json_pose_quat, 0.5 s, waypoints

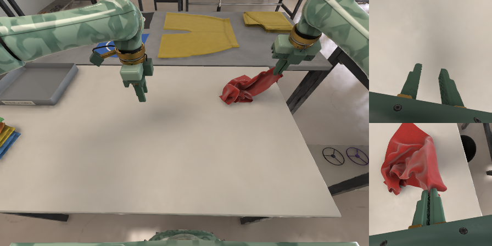R 627 -323 176, 22 -3 -98, -13 -99 0, 2. L 528 130 164, -1 0 -100, 100 1 -1, 30. Base. Head 0 54. Camera 159 0 516, 59 0 -81, 0 -100 0
{"right": {"position": [0.627, -0.323, 0.176], "rotation": [0.008, 0.992, -0.064, 0.111], "gripper": 0.002}, "left": {"position": [0.528, 0.130, 0.164], "rotation": [0.002, -0.702, -0.712, 0.002], "gripper": 0.030}, "base": [0.000, 0.000, 0.000], "head": [-0.002, 0.942]}

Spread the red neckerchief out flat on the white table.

{"right": {"position": [0.620, -0.293, 0.238], "rotation": [0.030, 0.982, 0.067, 0.171], "gripper": 0.001}}
